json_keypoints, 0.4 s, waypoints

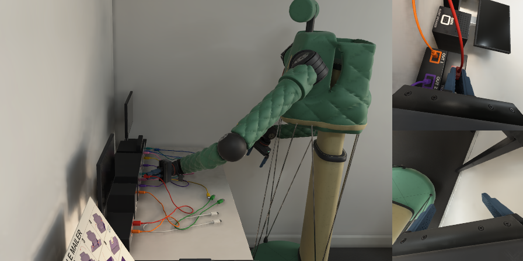R 247 -225 -5, 33 -15 -93, 68 -65 34, 110. L 787 364 99, 69 72 0, 1 -1 100, 11. Base. Camera 413 2043 889, 9 -95 -31, -99 -11 4
{"right": {"points": [207.6, -206.5, 107.0, 202.8, -182.8, -27.3, 290.9, -267.2, 17.5]}, "left": {"points": [703.8, 277.4, 99.2, 787.1, 363.8, 114.5, 786.7, 364.1, 83.8]}, "base": [0.0, 0.0, 0.000]}

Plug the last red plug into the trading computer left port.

{"right": {"points": [207.1, -206.5, 107.0, 202.4, -182.8, -27.3, 290.5, -267.3, 17.7]}, "left": {"points": [720.2, 272.4, 97.6, 792.7, 368.1, 106.8, 792.6, 368.0, 86.8]}, "base": [0.1, 0.0, 0.000]}
